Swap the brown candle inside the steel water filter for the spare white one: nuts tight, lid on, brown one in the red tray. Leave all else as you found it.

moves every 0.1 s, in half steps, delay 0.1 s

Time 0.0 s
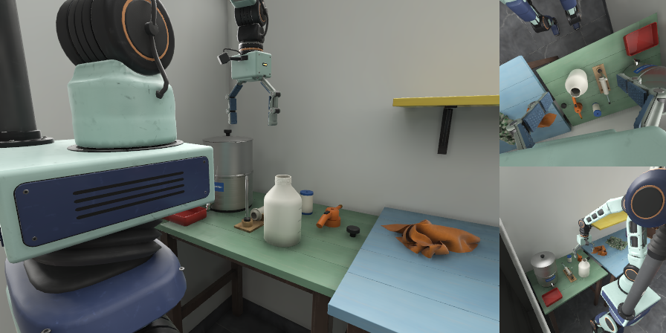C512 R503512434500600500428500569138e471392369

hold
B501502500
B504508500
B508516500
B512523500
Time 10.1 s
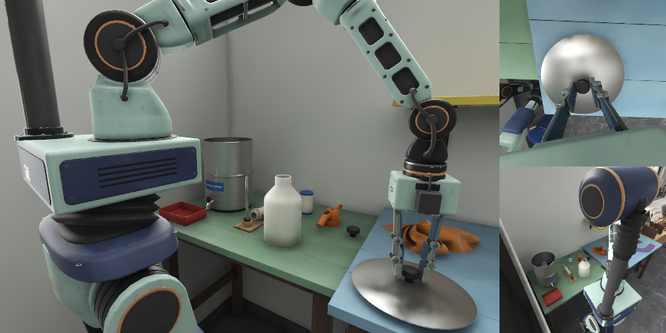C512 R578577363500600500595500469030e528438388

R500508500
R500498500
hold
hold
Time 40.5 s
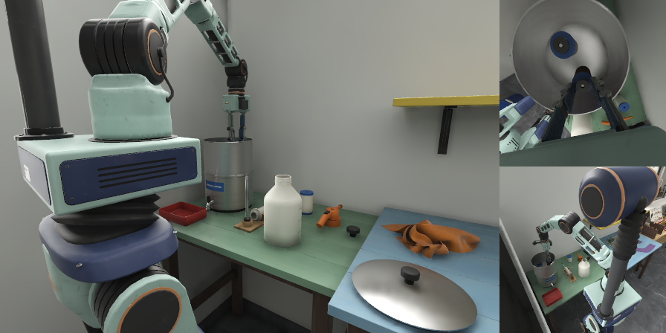C512 R489533512500600500585501552038e455423441

R500502500500610500500
R500502500500604500500
R499500498500588500500
R500498500500566500500
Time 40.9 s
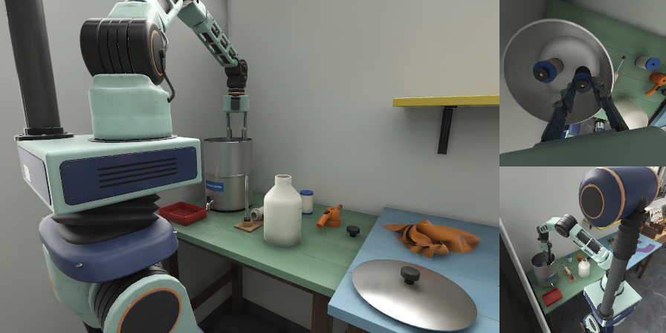C512 R489533512500600500598500478038e449424443

R500500500500534500500
hold
hold
R500500500500500500462
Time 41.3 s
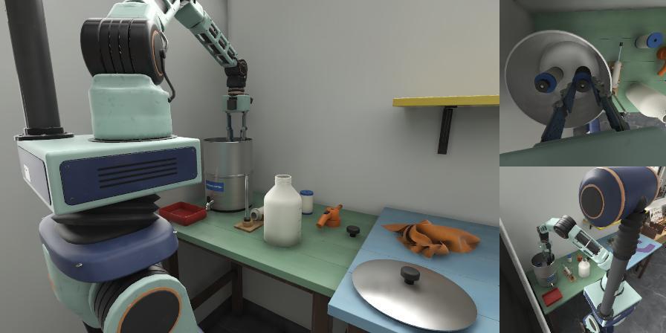C512 R489533512500600501593500463038e448425443

hold
hold
hold
hold
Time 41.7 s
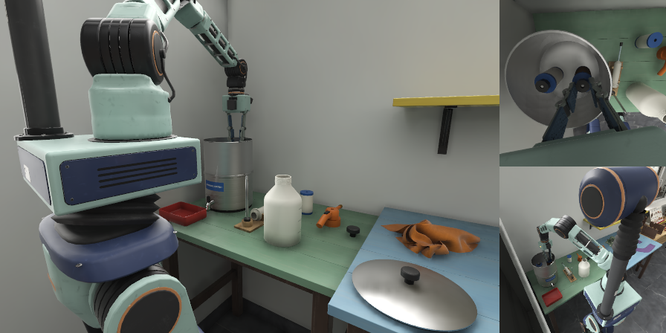C512 R489533512500600501593501463028e448425443

hold
hold
hold
R500500500499454498500
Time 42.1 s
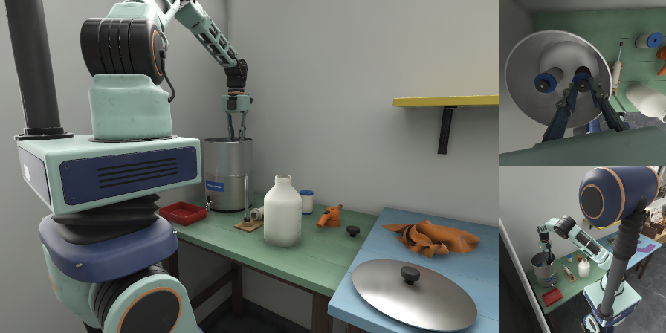C512 R489533512500600501593500463028e448425443

R500500500499406498500
R502500499500392500500
R500500500500392500500
R500498500500392500500
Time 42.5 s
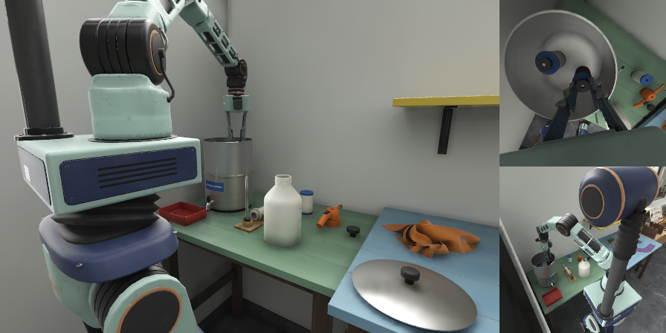C512 R489533512500600499593500538028e453423442

R500498500500390500500
R500498500503392500500
R500498500501390502500
R500498500500388500500
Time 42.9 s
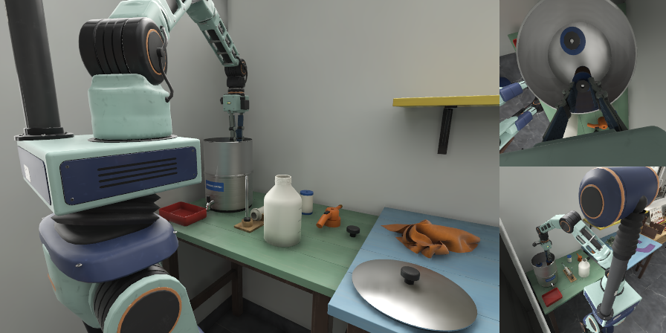C512 R489533512500600499534501594028e460422440

R500498500502390499500
R500498500500392500500
R502498499500390500500
R500496497501392502500
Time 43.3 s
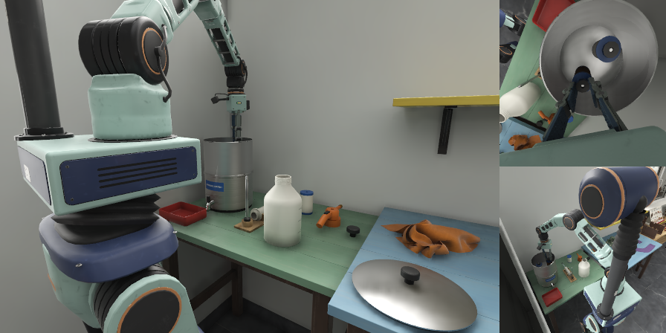C512 R488533512501600500453500588028e466421438

R500496497500392500500
R500496497500390500500
R502496499500392500500
R502496499500392500500
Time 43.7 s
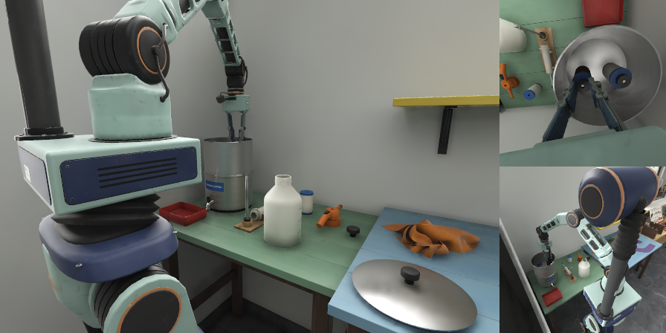C512 R488533512500600500403500525028e472421436

R502496499500390500500
R502496499500390500500
R502496499499388498500
R502496499499390498500
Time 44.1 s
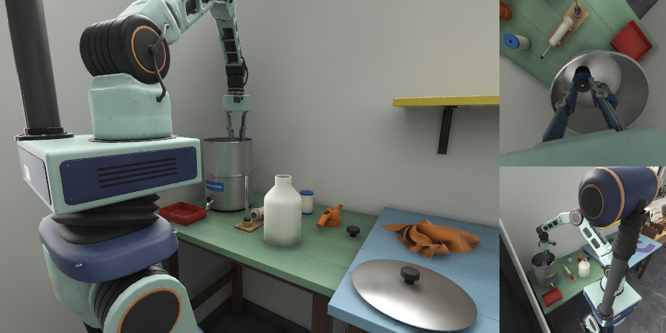C512 R488533512500600500417500445028e479422435

R502496499500390500500
R503496498500390500500
R502494499502390499500
R502494499502390499500
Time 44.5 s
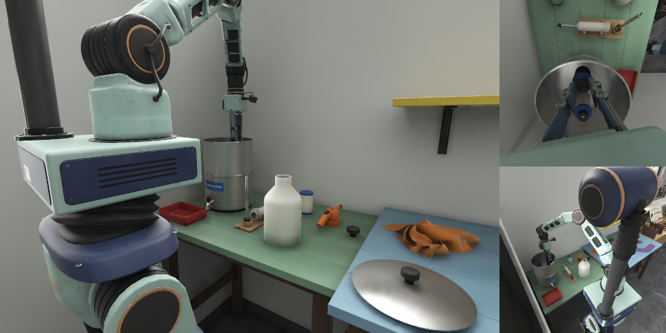C512 R488533512500600500486500401028e485424433

R502494499500392500500
R502494499500390500500
R502494499500392500500
R502494499500390500500
